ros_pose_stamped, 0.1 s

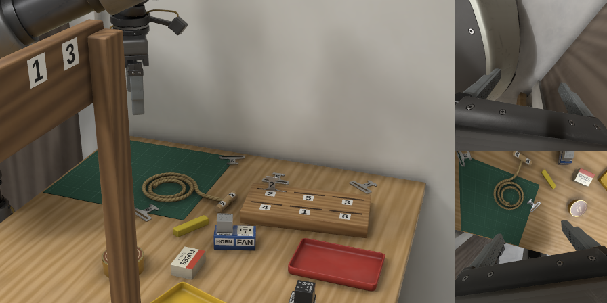R 379 -76 1024, 0 0 -100, 0 -100 0, 110. L 79 301 274, 10 3 -99, 22 97 5, 110. Camera 309 -1272 1466, 18 89 -42, 98 -20 0
right_pose: {position: {x: 0.3787, y: -0.0758, z: 1.0235}, orientation: {x: -1.000, y: 0.000, z: 0.000, w: 0.000}}
right_gripper: {position: 0.1100}
left_pose: {position: {x: 0.0786, y: 0.3006, z: 0.2738}, orientation: {x: 0.111, y: 0.992, z: 0.021, w: 0.048}}
left_gripper: {position: 0.1100}

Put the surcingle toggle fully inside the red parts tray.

right_pose: {position: {x: 0.3878, y: -0.0767, z: 1.0184}, orientation: {x: -0.999, y: 0.035, z: 0.000, w: 0.000}}
right_gripper: {position: 0.1040}
left_pose: {position: {x: 0.0787, y: 0.3007, z: 0.2738}, orientation: {x: 0.111, y: 0.992, z: 0.021, w: 0.047}}
